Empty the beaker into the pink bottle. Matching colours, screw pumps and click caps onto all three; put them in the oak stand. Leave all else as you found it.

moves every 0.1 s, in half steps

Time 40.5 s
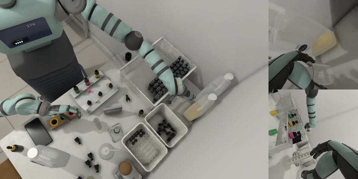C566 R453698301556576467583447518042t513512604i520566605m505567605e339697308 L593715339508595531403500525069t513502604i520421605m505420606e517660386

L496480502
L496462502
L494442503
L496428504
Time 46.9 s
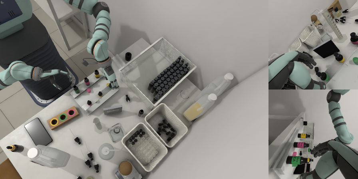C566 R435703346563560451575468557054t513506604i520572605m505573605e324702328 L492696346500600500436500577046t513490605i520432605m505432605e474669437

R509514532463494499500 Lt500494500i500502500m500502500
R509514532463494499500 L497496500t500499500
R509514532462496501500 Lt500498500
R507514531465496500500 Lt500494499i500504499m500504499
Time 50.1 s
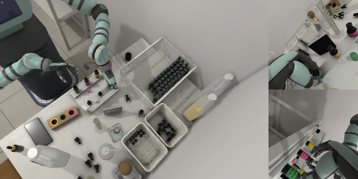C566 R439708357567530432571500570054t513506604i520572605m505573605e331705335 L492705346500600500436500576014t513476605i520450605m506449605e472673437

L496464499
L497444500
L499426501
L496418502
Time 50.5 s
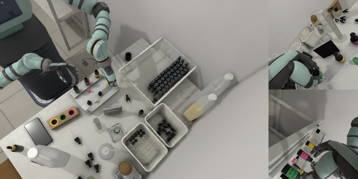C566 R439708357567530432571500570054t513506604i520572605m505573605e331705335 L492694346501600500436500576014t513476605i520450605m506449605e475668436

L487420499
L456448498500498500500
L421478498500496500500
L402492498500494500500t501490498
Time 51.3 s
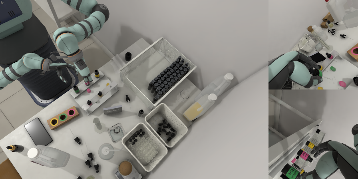C566 R439708357567530432571500570054t513506604i520572605m505573605e331705335 L461683344501600500431501573014t513476605i521450605m505449605e474663425

L416502492
L436502493501498501500
L456502495501498501500
L477500498
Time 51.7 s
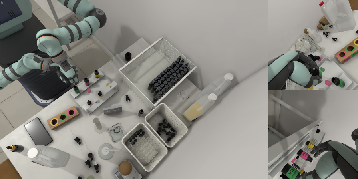C566 R439708357567530432571500570054t513506604i520572605m505573605e331705335 L447684342501600501430500571014t513476605i521450605m505449605e472662417

hold
hold
hold
hold
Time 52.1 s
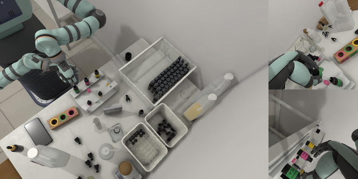C566 R439708357567530432571500570054t513506604i520572605m505573605e331705335 L446684342501600501430500571014t513476605i521450605m505449605e471662416

R502502491t500506500i500495500m500495500 L500504500501500499500
R507508480 L500514497503500497500
R513514471t500506500i500495500m500495500 L500526497
R517516464t500505500i500495500m500495500 L500534500501500499500
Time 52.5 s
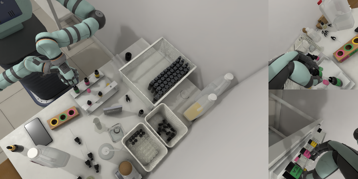C566 R441710353567530432571500570044t513511604i520568605m505568605e331704333 L446688342502600502430500571014t513476605i521450605m505449605e471664416

R516518461501500501500t500504500i500495500m500495500 L499538501
R515518462t500504500i500495500m500495500 L496538502
R513514468t500504500i500495500m500495500 L497536503
R509510478501500499500i500495500m500495500 L499530501
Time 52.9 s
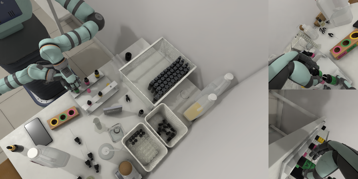C566 R444714345566531432571500570035t513515604i520562605m505563605e332702329 L446696342502600502430500571014t513476605i521450605m505449605e469669419

R504504490t500504500i500495500m500495500 L499516501
R500498497t500504500i500495500m500495500
Rt500504500i500495500m500495500
Rt500504500i500495500m500495500
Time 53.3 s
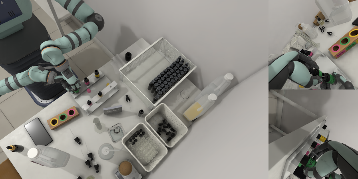C566 R445716343567531432571499570024t513519604i520556605m505557605e332701329 L446699342502600502430500571014t513476605i521450605m505449605e468671419

R499498501t500504500i500495500m500495500
R500498503t500499500i500499500m500495500
Rt500504499i500497499m500497499
Rt500510498i499494498m500495498
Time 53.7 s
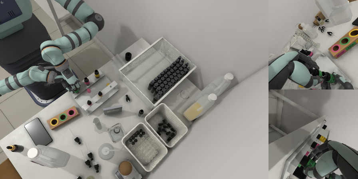C566 R445716343567531432571499570021t513520605i520553606m505552606e332701329 L446699342502600502430500571014t513476605i521450605m505449605e468671419

Rt501514497i499493498m500494497
hold
hold
L494502497503500500500
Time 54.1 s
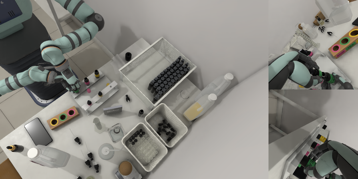C566 R445716343567531432571499570018t513521605i520552605m506552605e332701329 L446699342502600502430500571014t513476605i521450605m505449605e468671419

L491506495504500498500i498507498
L493506496
L497506500
L499504501
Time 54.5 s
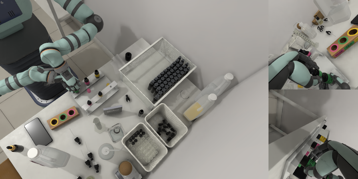C566 R445716343567531432571499570018t513521605i520552605m506552605e332701329 L445701341503600504430499571014t513476605i520450606m505449605e467671418

L499504501
L499504501
L499502501
L499504501
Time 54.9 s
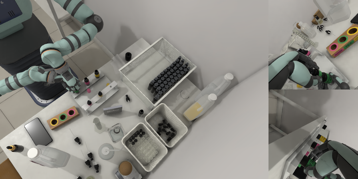C566 R445716343567531432571499570018t513521605i520552605m506552605e332701329 L446702341503600504430499571014t513476605i520450606m505449605e467672418

L499506501
hold
hold
L499500501
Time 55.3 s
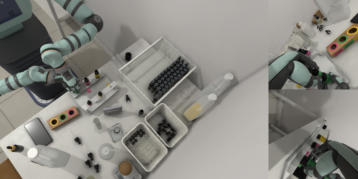C566 R445716343567531432571499570018t513521605i520553605m506552605e332701329 L446703341503600504430499571013t512475604i520450606m505449605e467672418

L500496500
hold
R499496501 L499498504
hold
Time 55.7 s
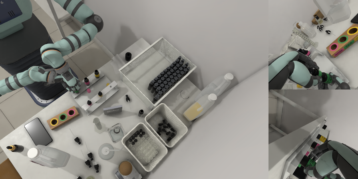C566 R445716343567531432571499570018t513522605i520553605m506552605e333701329 L446702341503600504430499571014t512476604i520450606m505449605e467672418

L496498504
L496498502
L494498500
hold
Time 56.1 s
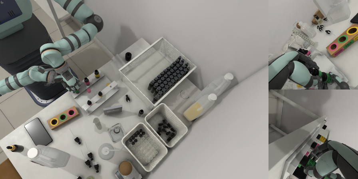C566 R445716344567531432571499570018t513521605i520552605m506552605e332701329 L445702341503600504430499571014t513475604i520450606m505449605e467672418

L496498499
L497498497
L500498497
L501498499
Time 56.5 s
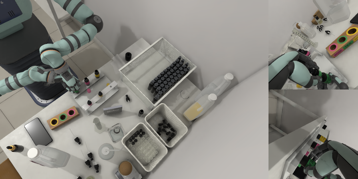C566 R445716343567531432572499570018t513521605i520552605m506552605e332701329 L445702341503600504430499571014t512476604i520450606m505449605e467672418

L503498500
L503498503
L502498504
L500498506
